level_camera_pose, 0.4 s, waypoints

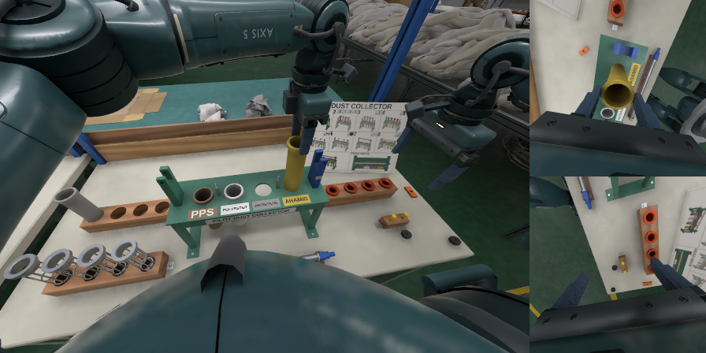R 352 288 294, 0 100 -1, -16 1 99, 110. L 83 253 340, 1 100 1, 17 1 -99, 56. Base. Head -10 48. Camera 618, 0 75 67, 100 0 0
R588572324500600499484501599110 L521563335501600501517501401056 B500500500 E500500

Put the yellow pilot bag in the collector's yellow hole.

L521573335500600500517500401048
